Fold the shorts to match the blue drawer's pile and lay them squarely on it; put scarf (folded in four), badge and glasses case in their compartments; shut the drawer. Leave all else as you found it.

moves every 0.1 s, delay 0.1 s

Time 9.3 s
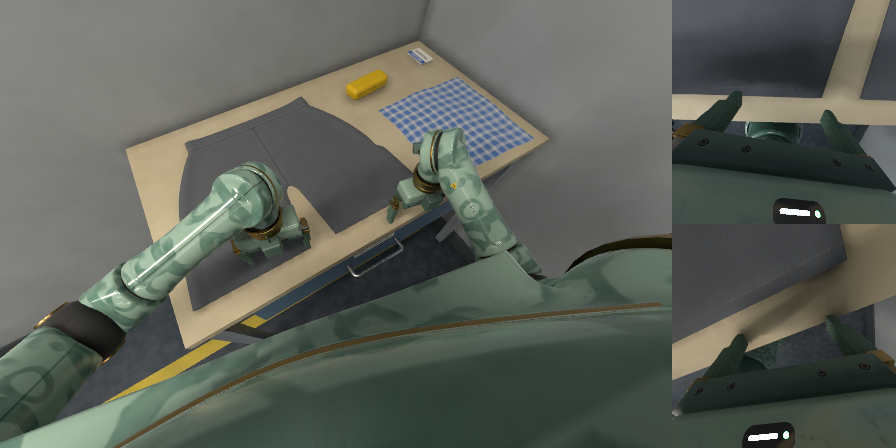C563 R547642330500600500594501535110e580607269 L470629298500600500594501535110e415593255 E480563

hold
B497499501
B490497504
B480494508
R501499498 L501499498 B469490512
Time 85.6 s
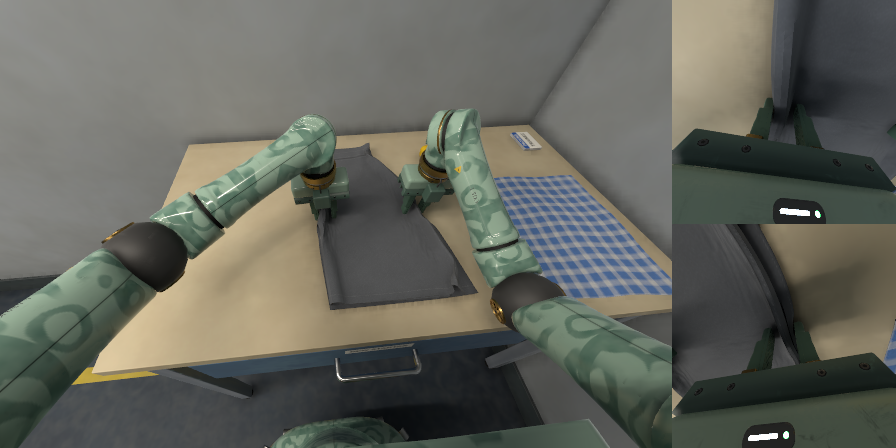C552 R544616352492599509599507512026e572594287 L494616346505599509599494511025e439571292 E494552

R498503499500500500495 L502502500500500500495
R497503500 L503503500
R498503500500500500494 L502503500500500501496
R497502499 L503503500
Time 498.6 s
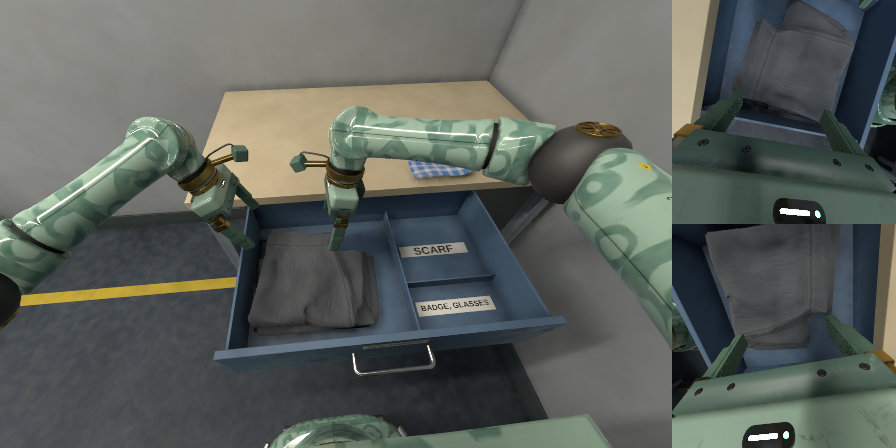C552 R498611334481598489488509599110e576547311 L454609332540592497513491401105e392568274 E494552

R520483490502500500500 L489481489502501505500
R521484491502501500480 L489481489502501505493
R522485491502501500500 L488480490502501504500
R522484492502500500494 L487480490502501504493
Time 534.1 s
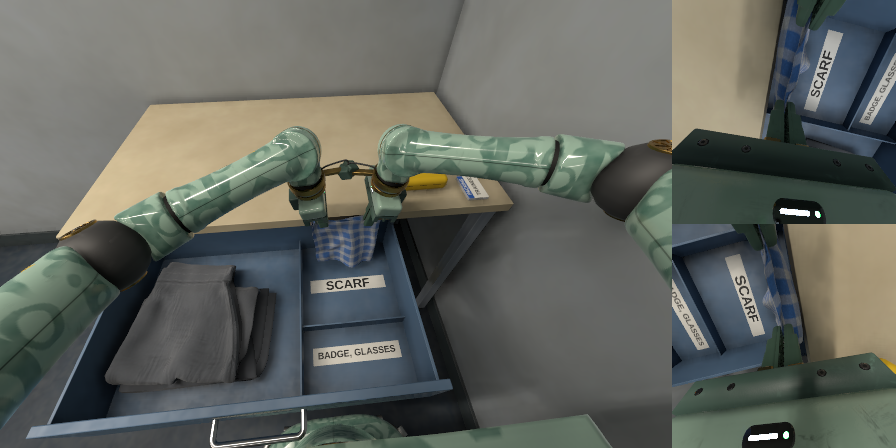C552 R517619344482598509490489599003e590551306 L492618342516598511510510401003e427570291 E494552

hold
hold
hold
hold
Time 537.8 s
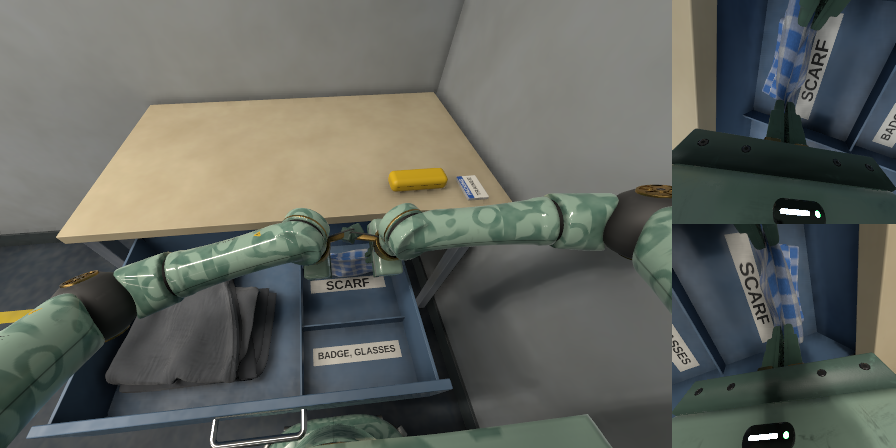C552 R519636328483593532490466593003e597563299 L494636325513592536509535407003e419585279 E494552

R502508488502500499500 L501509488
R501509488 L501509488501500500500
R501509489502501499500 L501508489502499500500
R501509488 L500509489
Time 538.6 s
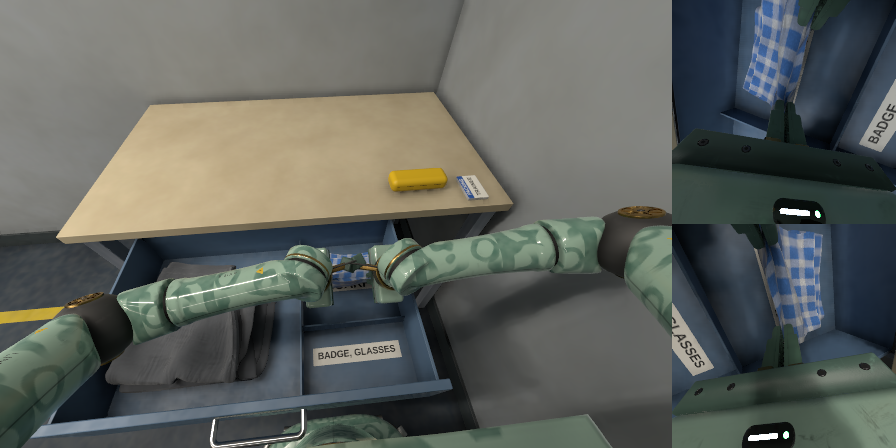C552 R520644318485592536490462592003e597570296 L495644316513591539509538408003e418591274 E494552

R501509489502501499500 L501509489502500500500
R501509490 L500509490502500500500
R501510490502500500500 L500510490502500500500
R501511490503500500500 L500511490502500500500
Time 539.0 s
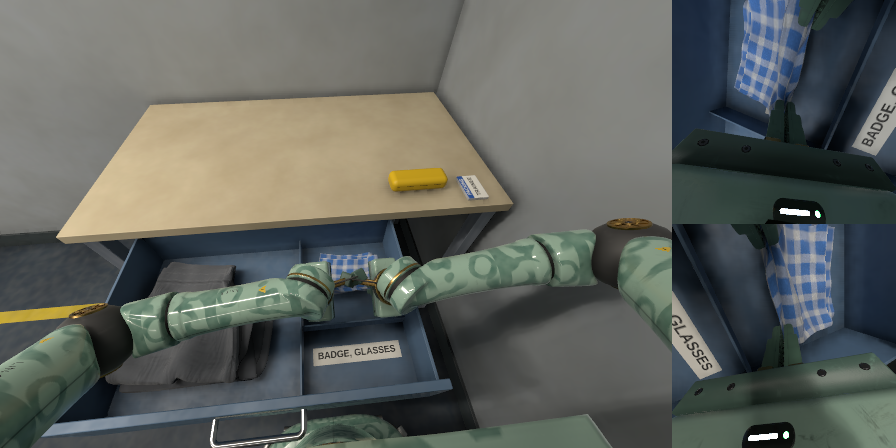C552 R520648314486591539491460591003e596573294 L495648311513590542509541409003e418594271 E494552

R502511490503500499500 L501510491502500501500
R501510491e497507498 L501510491502500501500
R501510491502501499500e497507498 L500511490
R501511491 L500511491501500500500
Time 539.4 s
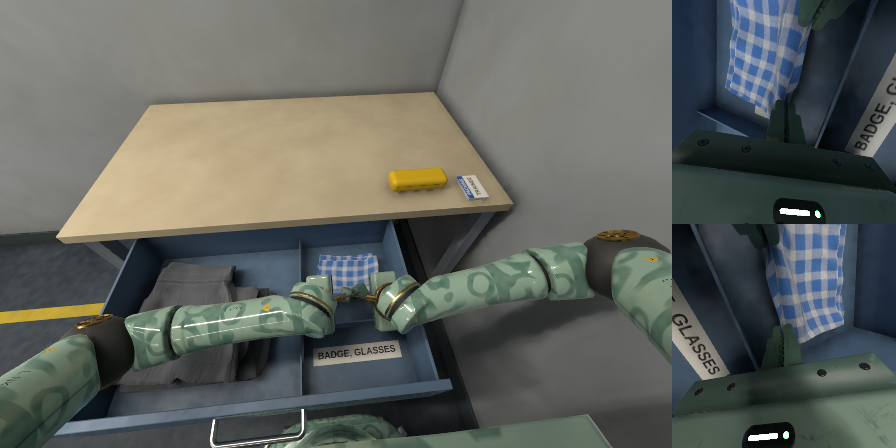C552 R521652310487590542491457590003e595577292 L496652307512589544509543410003e418596268 E494552

R501509492 L501508492
R501506494500500499500 L501506494
R501503497 L500503497
hold
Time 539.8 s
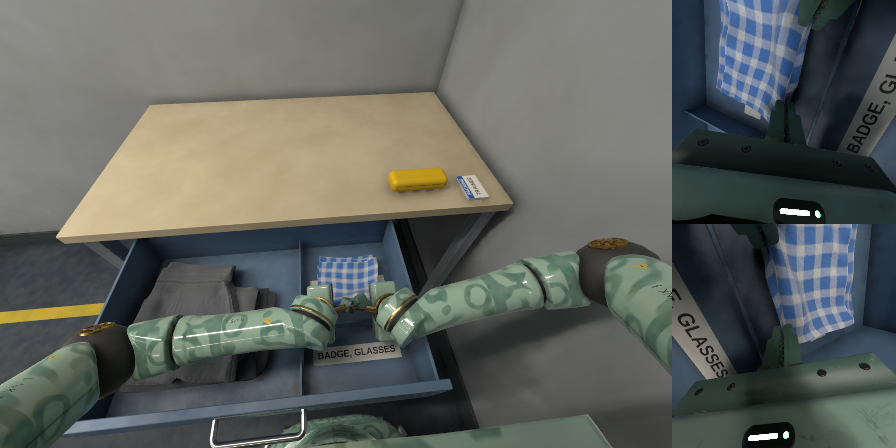C552 R521655308488590542490457590003e595579291 L496655305512589544509543410003e419598266 E494552

L499500499
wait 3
R501499499500501500513 L500499500501500500513
R501499500500501499523 L500499500501500500523
R500499500 L500499499
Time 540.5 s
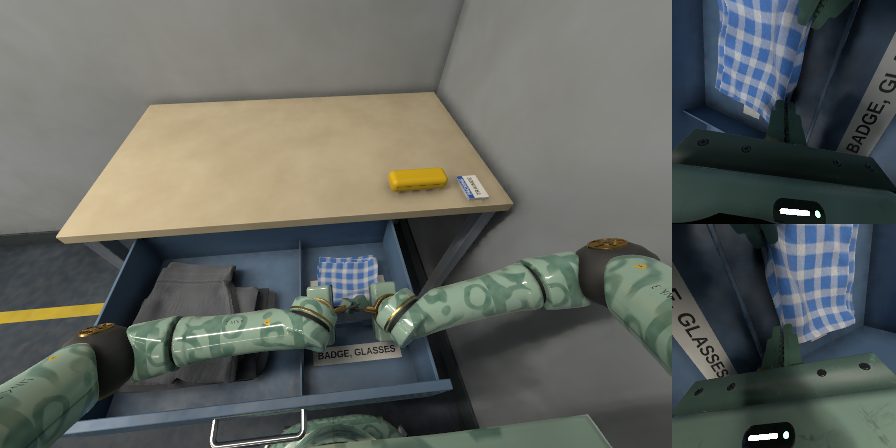C552 R521655308488590542491456590025e595579291 L496655305512589545509544411024e419598266 E494552

R499499498500500500500 L500498499
R499498498
R500497498 L500497499
R500493498 L500494498
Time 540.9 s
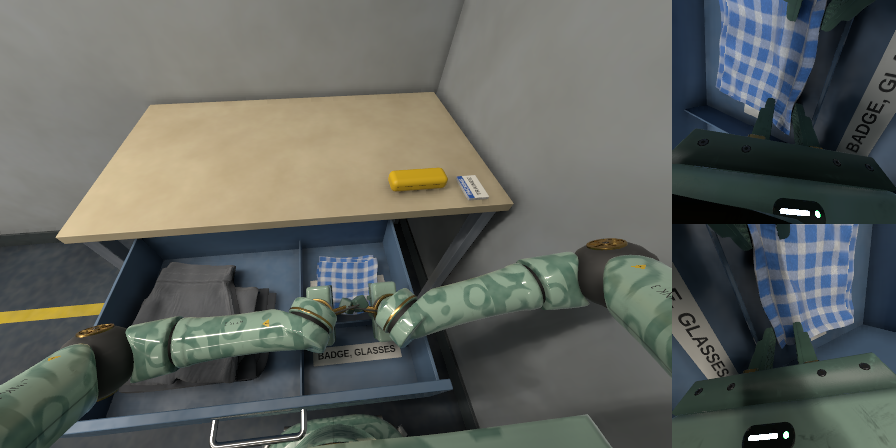C552 R521655307489590542491457590026e595579291 L496655305512589545509544411026e418598266 E494552

R500490498 L500490497
R501485496 L501485495
R500481495 L501481495
R500476495499500500500 L501476495498499500500
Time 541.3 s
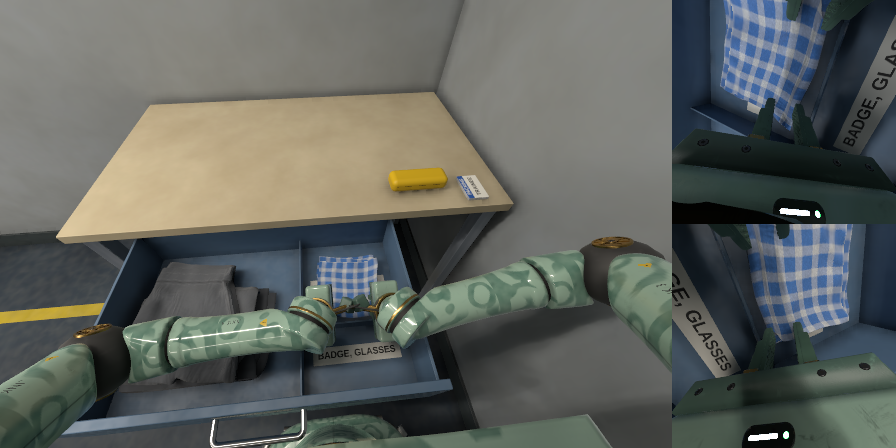C552 R521650306489590542491457590026e596577291 L496650303512588545509544411026e418598266 E494552

R500472497497499501500 L500472496496499499500
R500468499495499501500e507479509 L501468498495500499500
R500467501494499501500e506476510 L500467501495500500500
R499468505494499502500e506476509 L500468505494500500500
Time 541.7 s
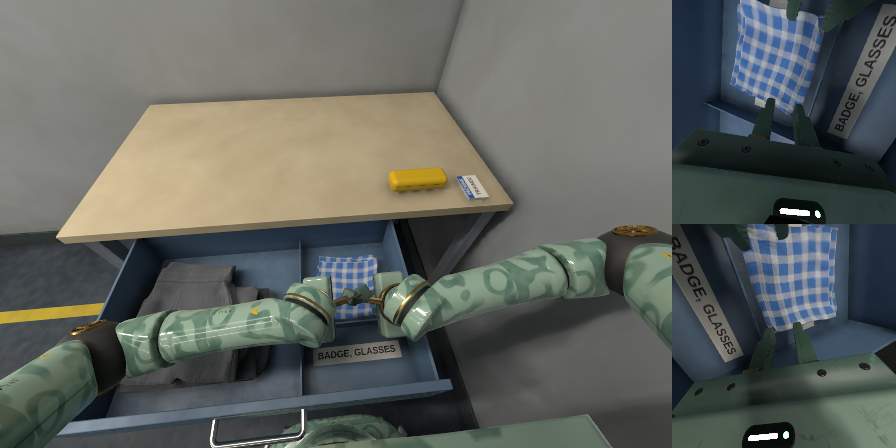C552 R521637305487592538490461592026e599570294 L496638302513591540510539408026e418595269 E494552

R499471507494499502500 L500471507494500500500
R500483505496500501500 L500483505496500500500
L500494502
hold
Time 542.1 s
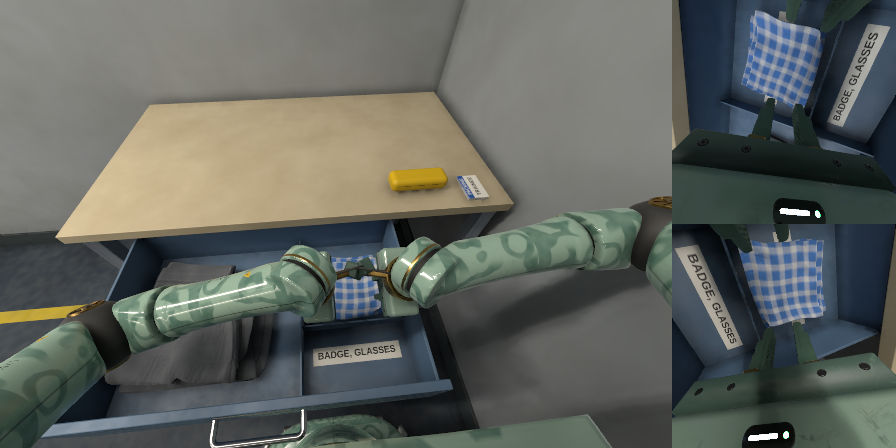C552 R521628307485594531491467594026e601564296 L496628304513593534510532406026e419592273 E494552

hold
hold
hold
R500500500
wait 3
R498494507500498499500 L496497500
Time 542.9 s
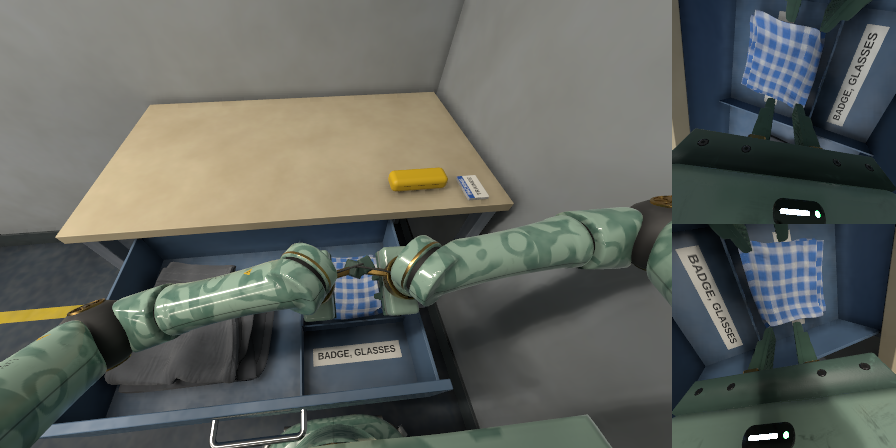C552 R521628307485594531491467594026e601564296 L496628305513593534510533406026e419592273 E494552

R497488515499496499504 L491494501
R495482524499494498500 L486491502
R495478529499493497504 L484490502500500500503
R494475532499492497500 L483489502
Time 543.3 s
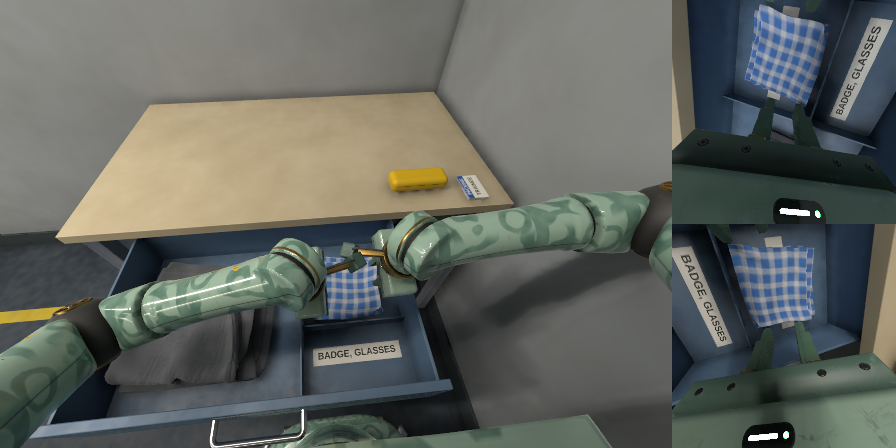C552 R519621317485595529482469593033e599557300 L491625305513593534510533406027e414590273 E494552

R496476532499492497503 L483489502
R498478532499492497500 L483489502
R500481531499491496504 L484490502500500501500
R504483531498488494500 L483490503
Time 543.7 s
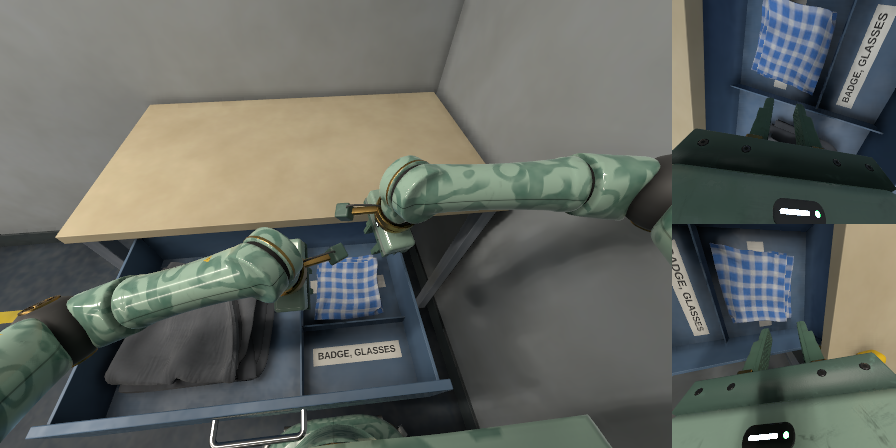C552 R518612331487596525469472591040e596550303 L484620306513593534510533406029e408587273 E494552

R507486531498487493504 L482491503
R508487531498486492500 L482491502
R510488530497486492503 L482492502500499501503
R511487531497486492500 L481493502
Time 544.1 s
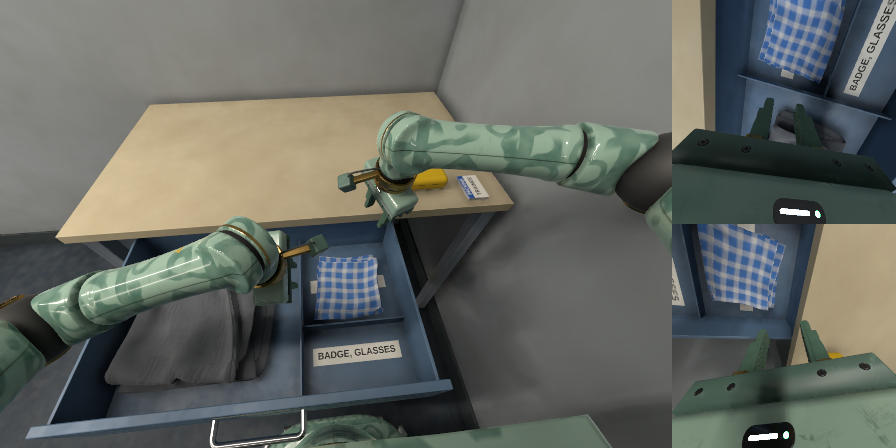C552 R522606344493598519448480583047e592546306 L476617307512593534510533406032e401583271 E494552

R511489530498486492504 L481495502501500501500
R513490528498486493500 L481496502501500501500
R517492524498486494503 L480497502501499501500
R522494520498485495500 L480497502501499502500
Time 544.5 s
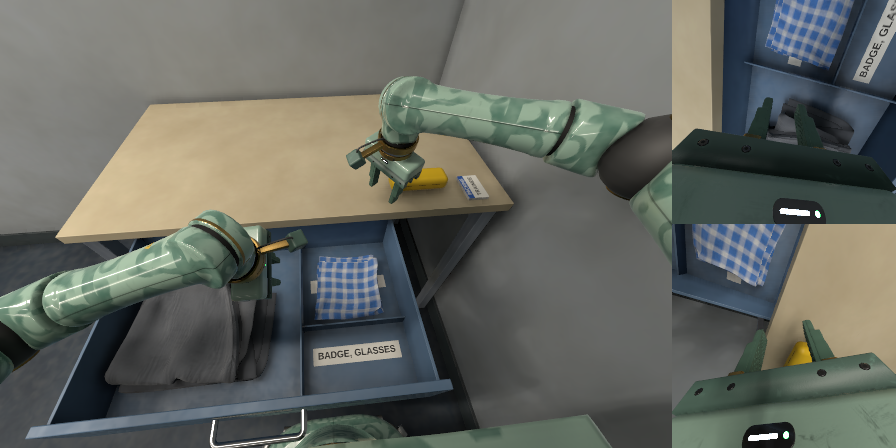C552 R527602356500599514430490571054e587544308 L468615308511593535510534406032e395580268 E494552

R525496518497484496503 L480498502
R527498515497485497500 L480498502501500501500
R529498514497485498504 L479499502501500502500
R529498513497484498500 L480499502501499502500
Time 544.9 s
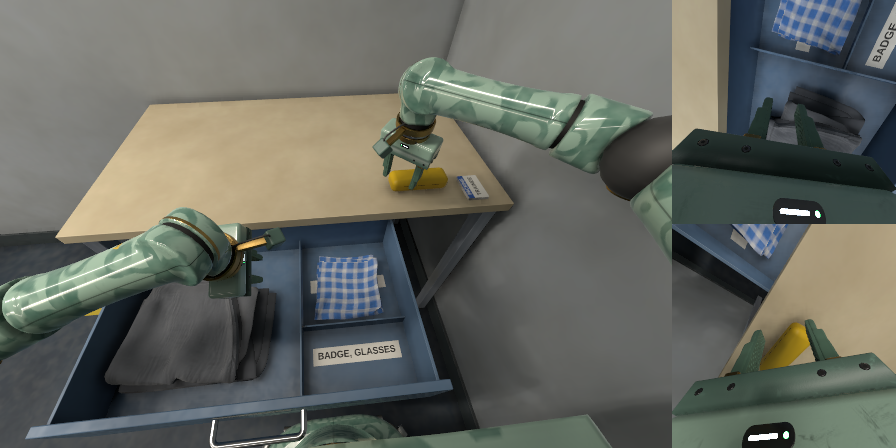C552 R538601363502600510416496553061e589544307 L459614309508593536510535407032e388578263 E494552

R529498513498484497503 L480498502502499501500
R530498513498484497500 L480498502502500501500
R531499512497484497500 L479499502501500502503
R532499511497484498500 L479499503
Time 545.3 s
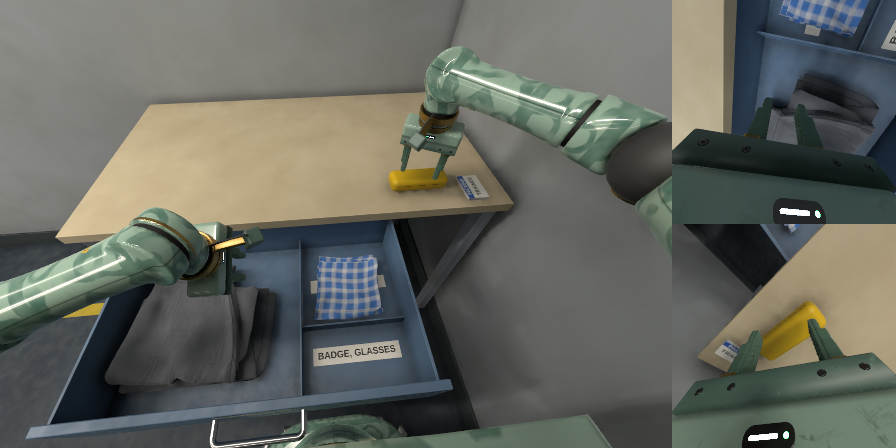C552 R551601369504600506405502532064e591545306 L450614310506592538510537408034e383575258 E494552

R534500509497484499505 L480499503501499501500
R536500507498484500500 L480498502501499502500
R538501505498484500500 L480498501501499502500
R539503505498484500500 L480498502
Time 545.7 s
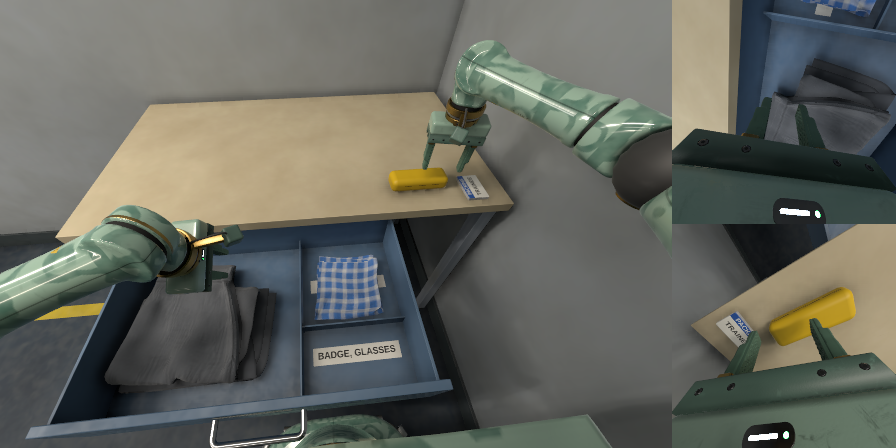C552 R566601373503600503400503508069e594547305 L442613311504592539510538408035e378572253 E494552

R539505504498485500503 L479498502502500501500
R538508504498488500500 L479498502502500502500
R535510504499492501500 L480499502
R528513503499496502500 L483499502501499501500
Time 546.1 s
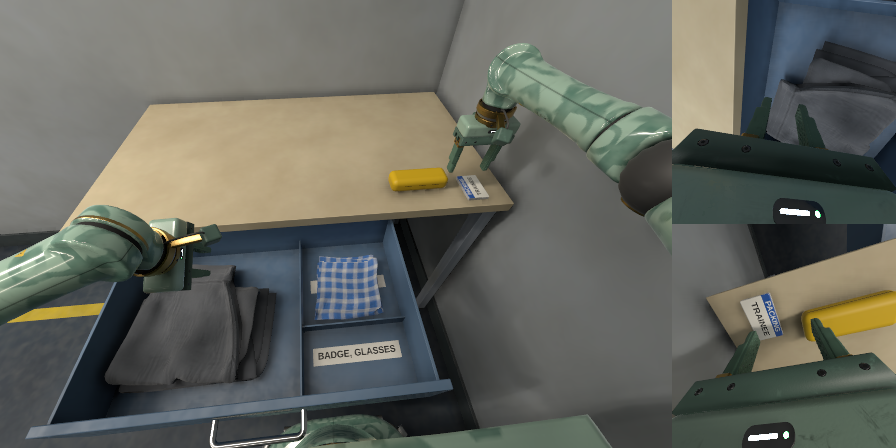C552 R582604375501600500400501490072e595548304 L433613312502591540509540409035e373568248 E494552

R520513501 L488499501
R510507501501500501500 L494499500
hold
hold
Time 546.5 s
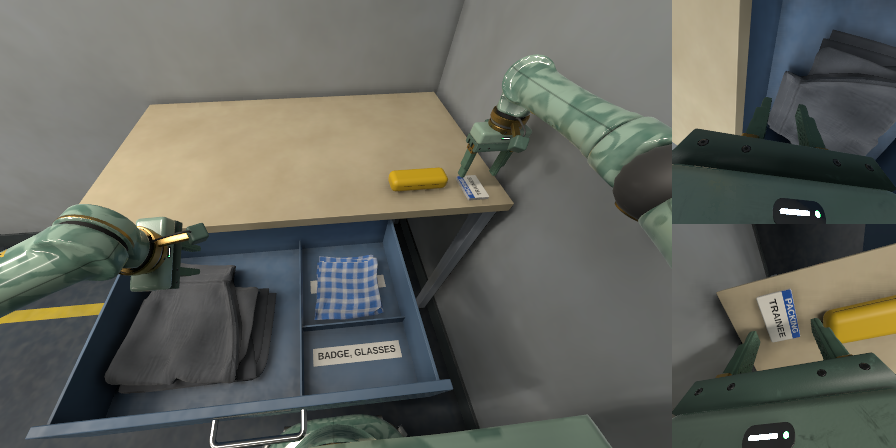C552 R588608376500600500401500489072e595550303 L429613313501591541510541409035e372566245 E494552

hold
R500500499
hold
R501503499
R501507500
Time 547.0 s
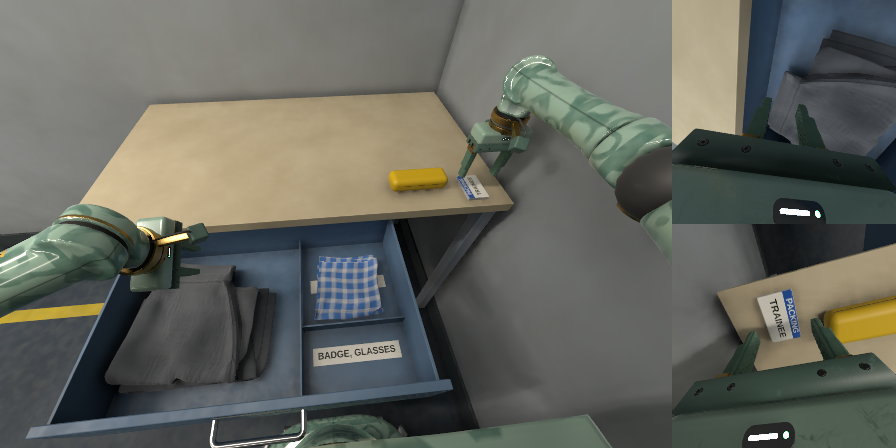C552 R588608376500600500401500489072e595550303 L430613313501591541510541409035e372566246 E494552

R501512500499499500500
R502514499499499499496
R502515499e497502500
R501515499
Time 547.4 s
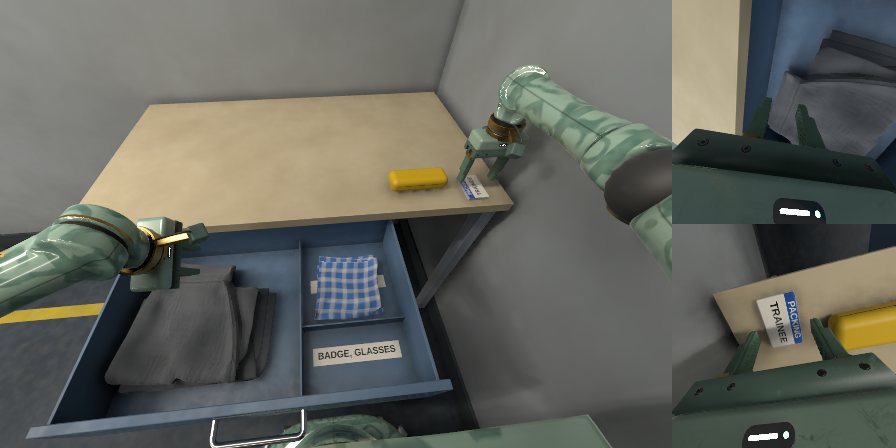C552 R589614375500600499401500489068e593552304 L430613313501591541510541409035e372566245 E494552

R500512500
R500510500
R500505500
R500501499501500500497
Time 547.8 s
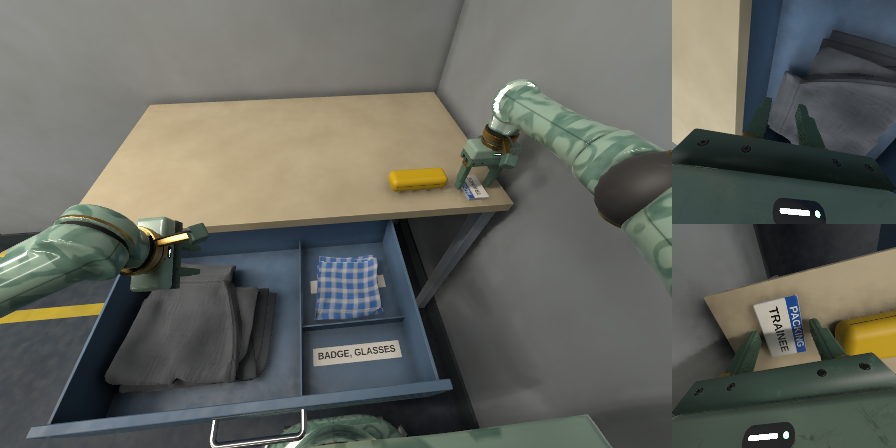C552 R589619376501600499401501489068e592554304 L430613313501591541510541409035e372566245 E494552

hold
R501499499500500500494
hold
R500499500500500500494
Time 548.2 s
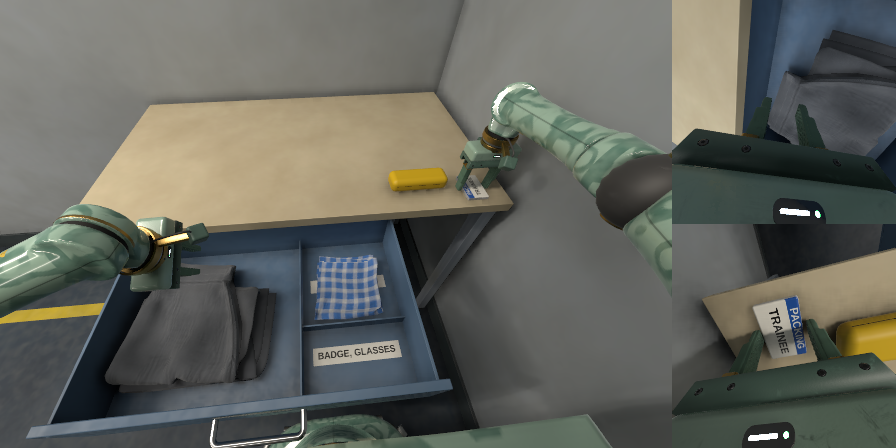C552 R589619375501600500401501489061e592554304 L430613313501591541510541409035e372566246 E494552

hold
R500500500500500500494
hold
R500500499500500500494
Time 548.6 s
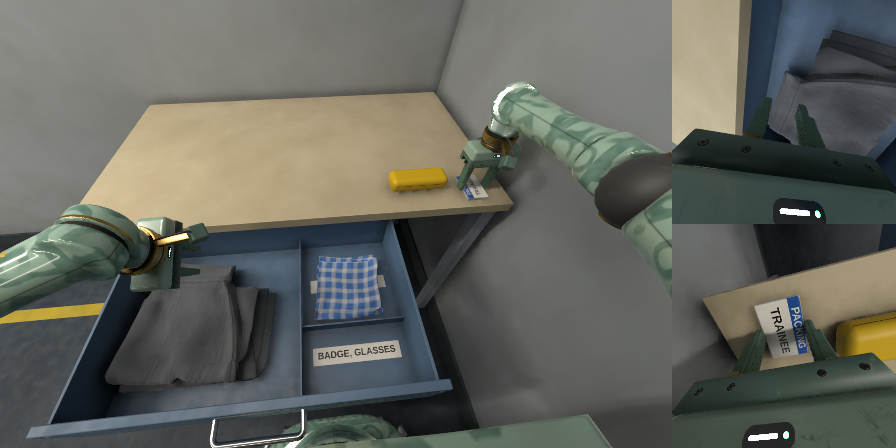C552 R589619376501600500401501489054e592554304 L430613313501591541510541409035e372566246 E494552

hold
hold
hold
R499490500
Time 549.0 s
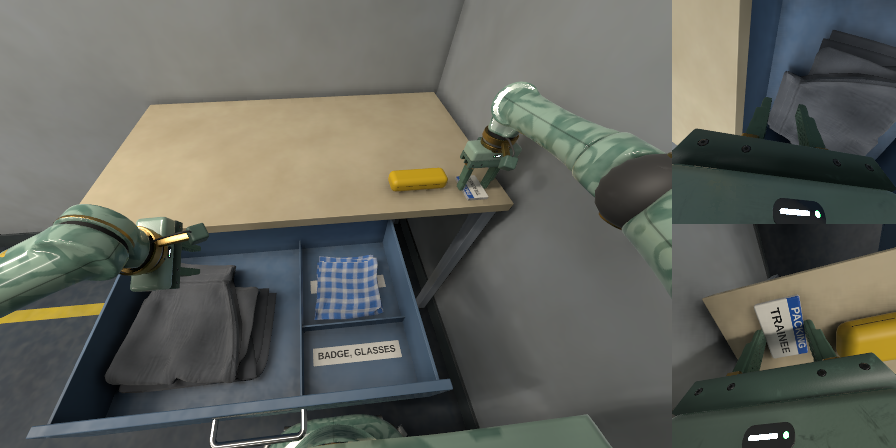C552 R589619376501600500401501489054e593554304 L430613313501591541510541409035e372566246 E494552

R498480499500500501500
R493472498
R487470496
R479473494
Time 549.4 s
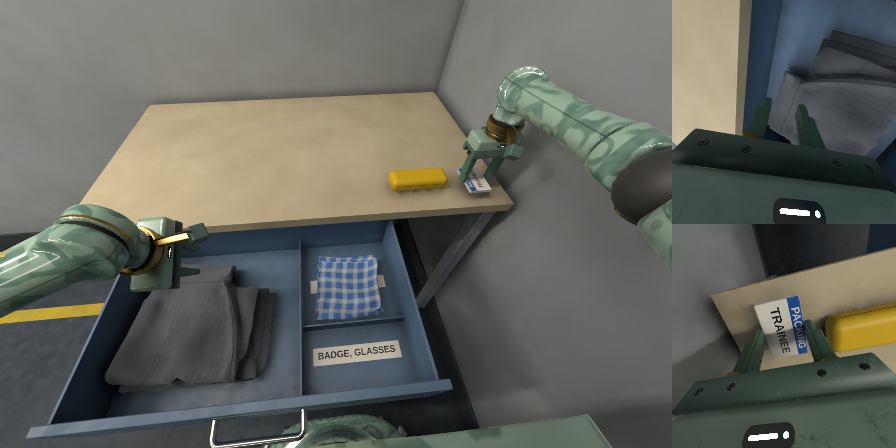C552 R586609375500600500401500489054e596550303 L430613313501591541510541409035e372566246 E494552

R471479492
R466486491
R463491490
R461496489
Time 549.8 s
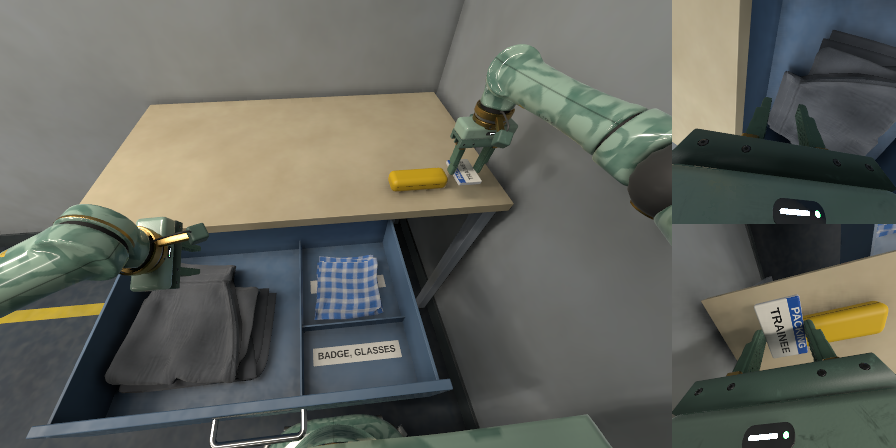C552 R572602371500600500401500489054e597548303 L430613313501591541510541409035e372566246 E494552

R460498489
R460500488e493498503
R461501488500501501500e492497504
R461501487
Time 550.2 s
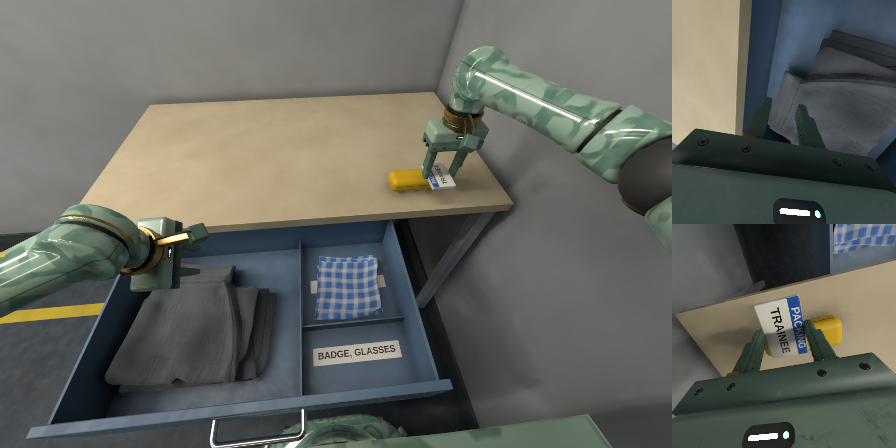C552 R555602366500600500401500489054e594547304 L430613313501591541510541409035e372566246 E494552

R462502486500500500500
R463503484
R465504481
R468506477
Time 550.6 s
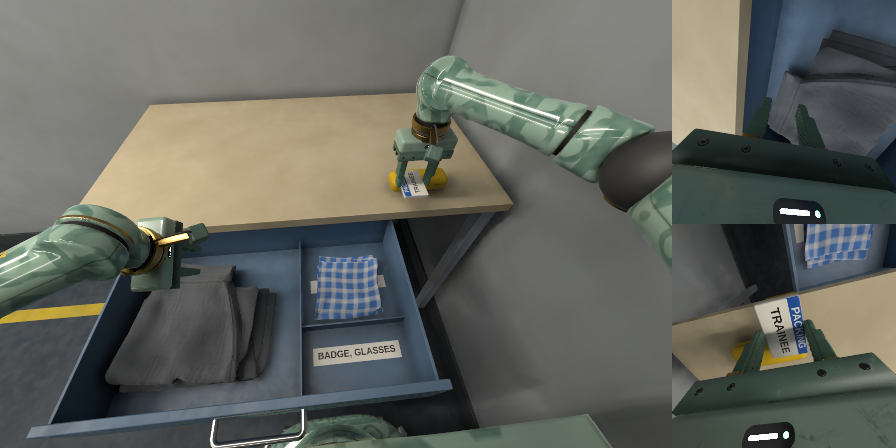C552 R539604359500600500401500489054e590548306 L430613313501591541510541409035e372566246 E494552

R470507474
R470507473
R470507474
R469508473
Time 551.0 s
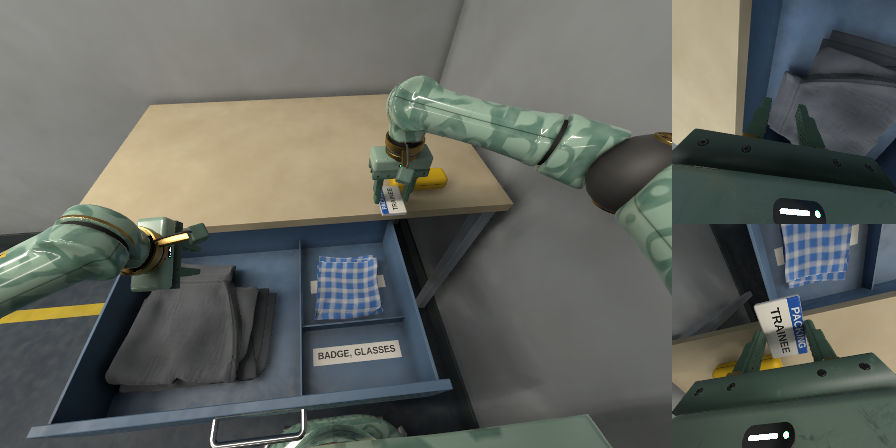C552 R527607348500600500401500489054e587550307 L430613313501591541510541409035e372566246 E494552

R469508473
R470508472
R472508472
R476510470
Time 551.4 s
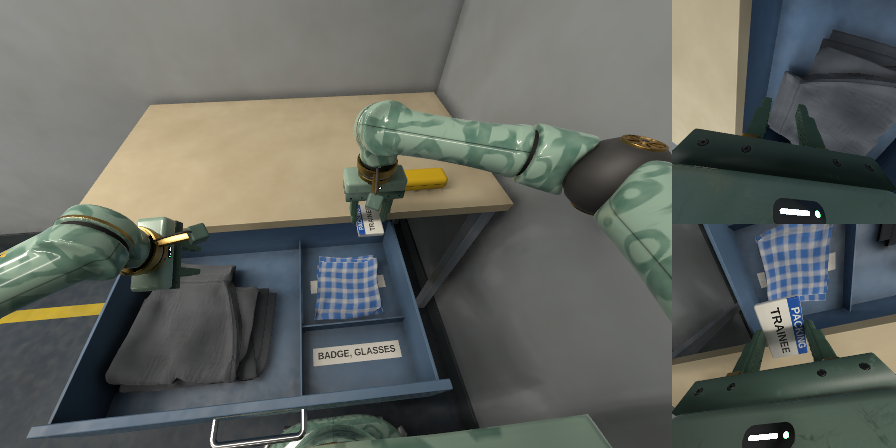C552 R514611336500600500401500489054e581552309 L430613313501591541510541409035e372566246 E494552

R479511469
R483513466
R485515465
R486516464
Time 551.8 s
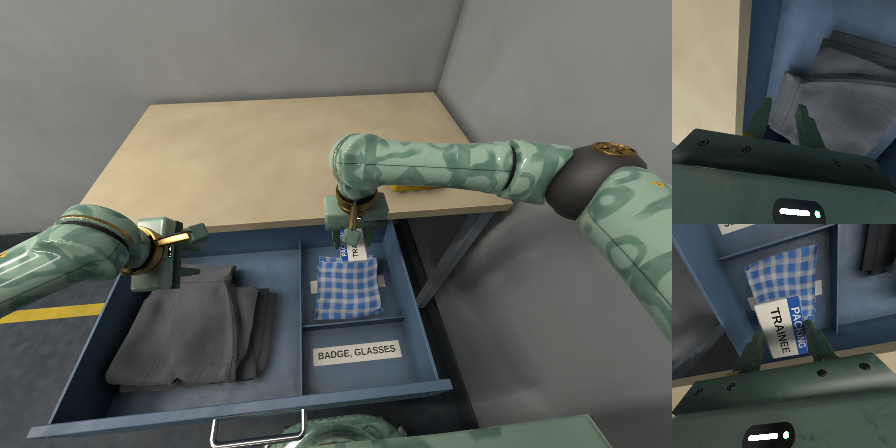C552 R506617322500600500401500489054e577555309 L430613313501591541510541409035e372566246 E494552

R487515464
R487515463
R487515464
R487514464
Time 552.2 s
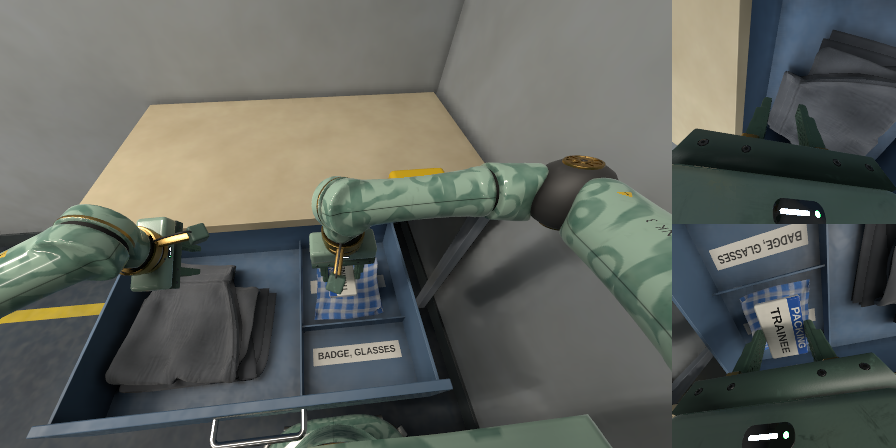C552 R501624307500600500401500489054e573560308 L430613313501591541510541409035e372566246 E494552

R487515465
R488518466
R490521467
R492524471
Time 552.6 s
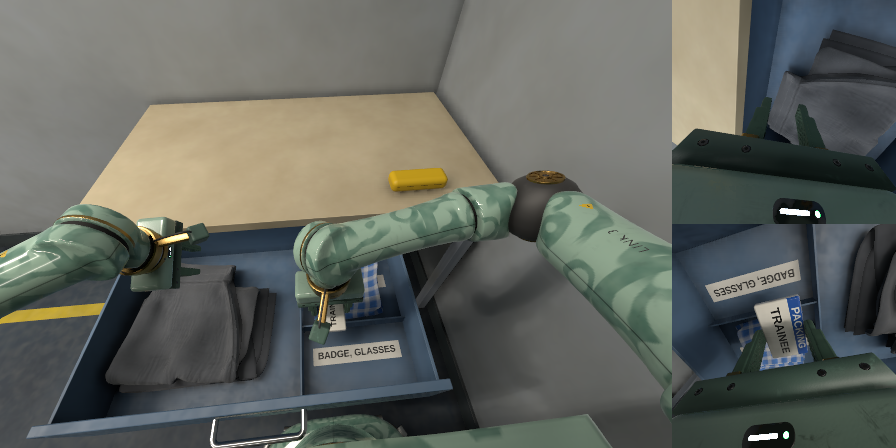C552 R496631292500600500401500489054e566566307 L430613313501591541510541409035e372566246 E494552

R494527474
R497525479
R499520485
R499511492
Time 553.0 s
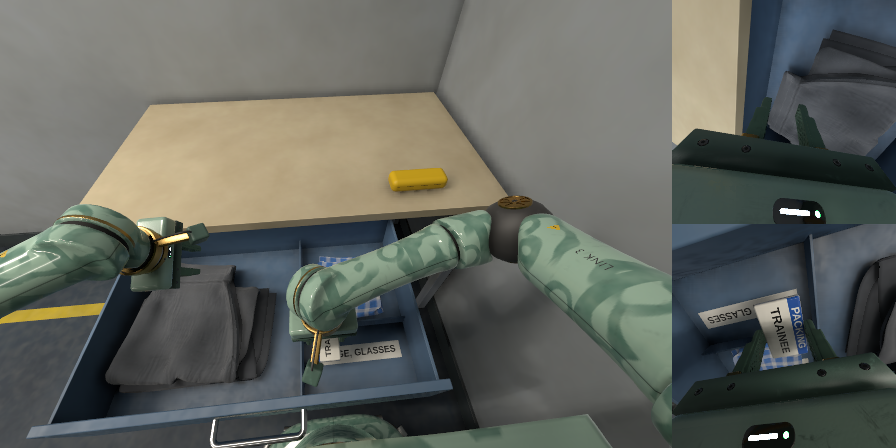C552 R494642283500600500401500489054e563574304 L430613313501591541510541409035e372566246 E494552

hold
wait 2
R501500500
R501502500
R500504499500500501500
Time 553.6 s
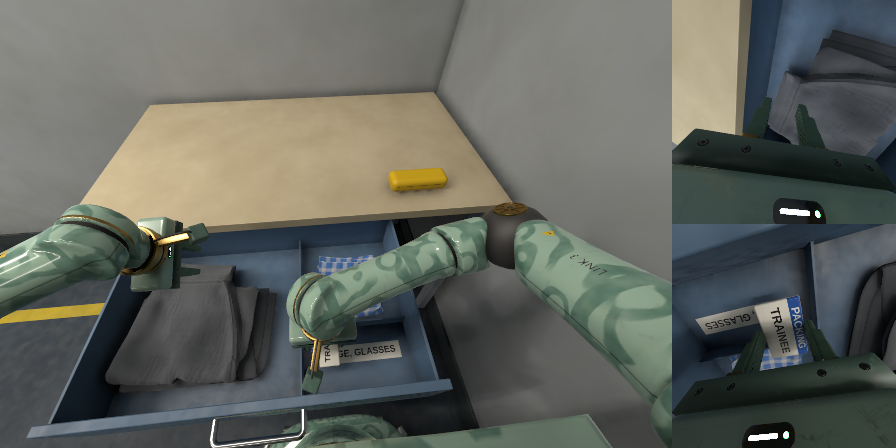C552 R494643283500600500401500489054e563575303 L430613313501591541510541409035e372566246 E494552

R500505498
R500505499500500501500
R500505499500500502500
R500505499
